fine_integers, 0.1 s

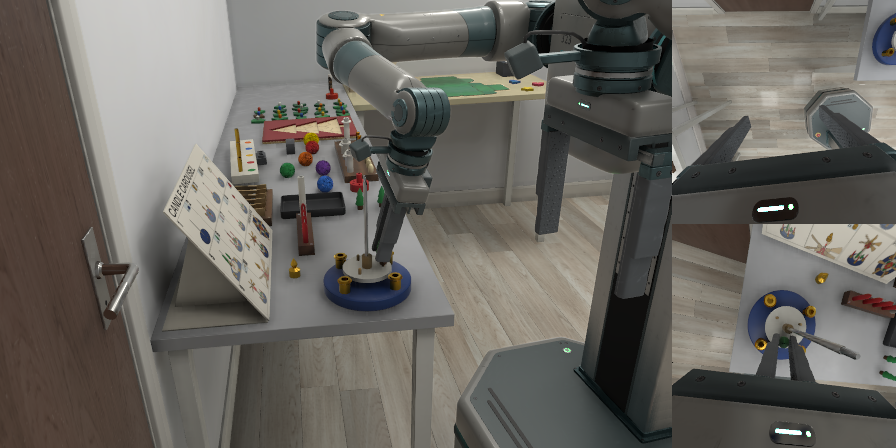R 513 51 81, 18 -20 -96, -7 -98 19, 18. L 414 442 260, 0 0 -100, 0 -100 0, 128. Base. Camera 766 892 541, -18 -89 -42, -97 22 -4
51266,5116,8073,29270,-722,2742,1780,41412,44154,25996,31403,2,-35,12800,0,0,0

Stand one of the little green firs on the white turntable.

51046,4997,8081,29764,-891,3530,0,41405,44144,26001,31413,3,-18,12800,19,12,3
